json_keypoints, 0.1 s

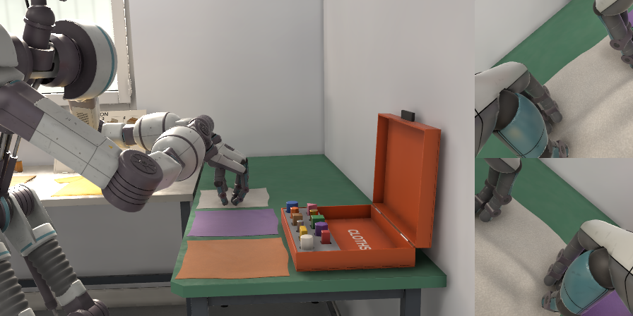R 420 463 21, 1 1 -100, 81 58 1, 10, tips 21 33 154, 30 64 155, 6 64 155. L 353 625 21, 1 1 -100, -97 -26 -2, 25, tips 21 -23 153, 30 -73 155, 6 -64 155. Camera 1138 -1027 461, -41 89 -18, 91 42 -4
{"right": {"points": [419.4, 462.5, 141.4, 407.9, 454.7, 21.3, 432.2, 472.1, 21.5], "thumb": [20.9, 33.5, 154.3], "index": [29.7, 63.5, 155.0], "middle": [6.1, 64.0, 154.7]}, "left": {"points": [351.7, 624.2, 140.9, 331.6, 619.1, 20.5, 375.1, 630.7, 21.2], "thumb": [21.1, -23.1, 153.3], "index": [30.3, -73.0, 154.8], "middle": [6.0, -64.2, 155.1]}}

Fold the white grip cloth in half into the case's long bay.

{"right": {"points": [420.5, 462.8, 136.4, 414.1, 458.1, 16.2, 430.4, 469.7, 16.5], "thumb": [20.9, 44.5, 153.3], "index": [29.7, 65.3, 154.1], "middle": [6.1, 60.6, 154.7]}, "left": {"points": [351.8, 624.9, 138.1, 339.4, 621.7, 17.8, 367.8, 629.3, 18.3], "thumb": [22.1, -38.1, 151.4], "index": [29.3, -65.0, 152.8], "middle": [6.0, -61.2, 153.1]}}
